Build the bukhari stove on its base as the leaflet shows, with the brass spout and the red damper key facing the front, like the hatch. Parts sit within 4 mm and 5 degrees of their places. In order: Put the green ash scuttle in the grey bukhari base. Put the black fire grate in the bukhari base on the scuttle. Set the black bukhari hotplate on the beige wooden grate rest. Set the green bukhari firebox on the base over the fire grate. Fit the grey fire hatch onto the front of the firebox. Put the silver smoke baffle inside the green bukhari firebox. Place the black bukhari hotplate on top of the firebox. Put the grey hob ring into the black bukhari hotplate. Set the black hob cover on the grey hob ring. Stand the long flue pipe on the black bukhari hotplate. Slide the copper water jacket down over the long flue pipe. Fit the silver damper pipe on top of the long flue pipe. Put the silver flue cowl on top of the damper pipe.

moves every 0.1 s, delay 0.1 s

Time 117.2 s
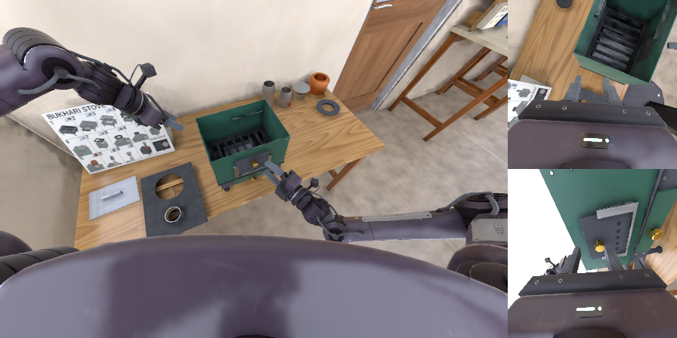C559 R513624327434504575493599489045e617577265 L437600351535588533564503423040e374540265

R518475510484501508500 L457530488494502510500
R518475509484502508500 L457530487494502511500
R518475508484502508500 L458530487494502510500
R519475509484502508500 L459530487494502510500
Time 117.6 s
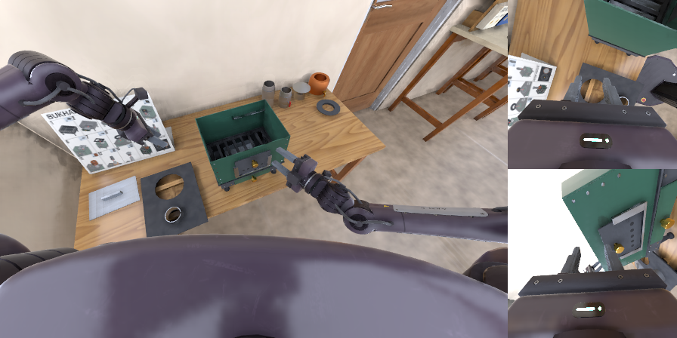C559 R521613331435514574480592465045e625563257 L418614346522595524560506420040e373542262

R518475509484503508500 L459530487494502510500
R518475509484503508500 L458529487494503510500
R519476509485504507500 L458529487494503510500
R519476509485504507500 L458529487494502510500
